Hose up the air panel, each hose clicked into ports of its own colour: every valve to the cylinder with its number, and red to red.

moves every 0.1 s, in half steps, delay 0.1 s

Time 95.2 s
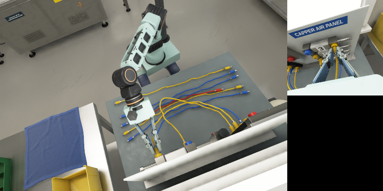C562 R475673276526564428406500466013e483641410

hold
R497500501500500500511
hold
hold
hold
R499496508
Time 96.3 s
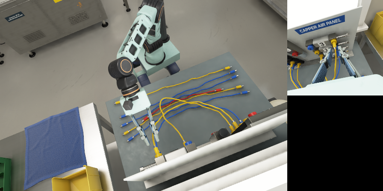C562 R472669286527564428406500465024e480636420

R477492603507484503500
R490496608507480503500
R510504603509476504500
R536510597509472504500
R563520578509468504500
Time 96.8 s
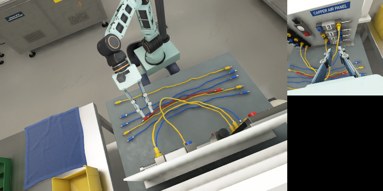C562 R468667314536568436413500450024e465631443

R585526556507468505500
R597528542507470505500
R599528534505470504500
R602530531505470504500
R601530528506470502500
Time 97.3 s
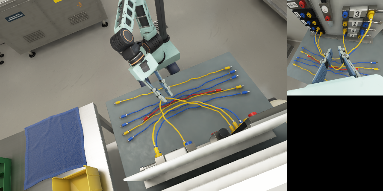C562 R491674330549573453431499427024e459631451

R599530527503470503500
R601530528503470503500
R600528530503472503500
R601530528503472503500
R601530528503472503500
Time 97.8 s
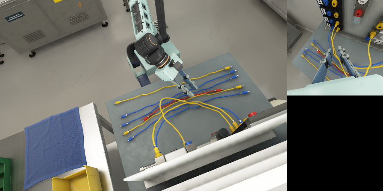C562 R519682338557576470454500411024e465631446

R601532528502470505500
R599534527502470505500
R600536525500470504500
R596538524500468504500
R595540521500468504500e570516461
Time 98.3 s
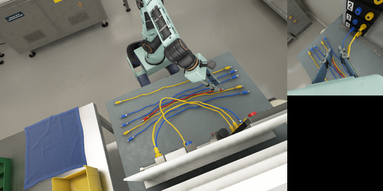C562 R547691345559580488480500402024e477632437

R596546518500466504500
R596550518500464506500
R590552513500466506500
R579552513500468504500
R569550511498472504500
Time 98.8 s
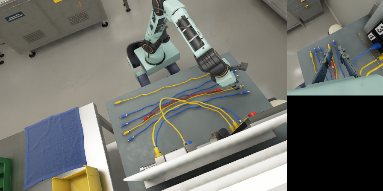C562 R573704350554584507513500401024e497639425

R556548510499476502500
R544542509500482500500
R527538507500488500500
R514526503498492499500
R504512502
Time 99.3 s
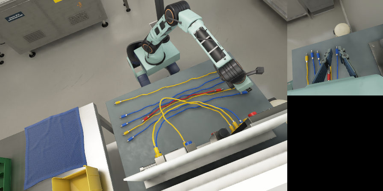C562 R587717353550585518533501406024e508647417

R500504500
hold
hold
R498504499502504496500
R498510499504510491500
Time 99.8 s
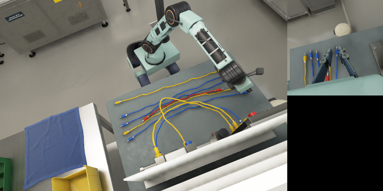C562 R587719353550585518534500406024e509647416

R496516498505514487500
R496518500505514483500
R496522500504516480500
R498524499505516478500e484488508
R498528499504514480500
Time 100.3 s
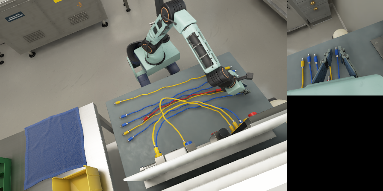C562 R586724353565575514521500402024e504644418

R498528499502512484500
R497526501503508486500
R497524501502504490500
R498520499500502494500
R500512500
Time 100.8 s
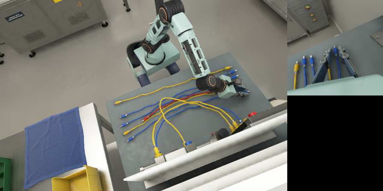C562 R585731353575565510513500401024e501643417

hold
R498502499500500500500
R500500500500500500475
hold
hold
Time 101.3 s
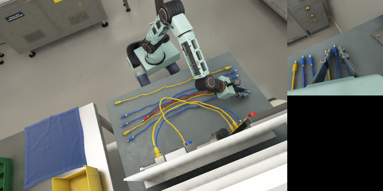C562 R585732353576565510513500401021e501643416

hold
hold
hold
hold
hold
